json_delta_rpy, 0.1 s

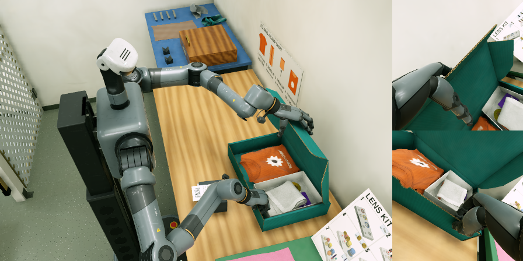R 490 -263 75, 8 0 -100, 100 -2 8, 0, tips 17 39 123, 24 53 124, 6 55 124, -13 56 121. L 672 -140 332, 25 -10 -96, -90 33 -27, 96, tips 17 11 122, 29 -104 124, 6 -105 124, -18 -105 121. Base. Camera 150 -935 1214, 12 71 -69, 97 -23 -6

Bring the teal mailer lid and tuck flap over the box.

{"left": {"position": {"x": -2.1, "y": -0.5, "z": -0.7}, "rotation": {"roll": -0.1, "pitch": -0.2, "yaw": 0.5}}}
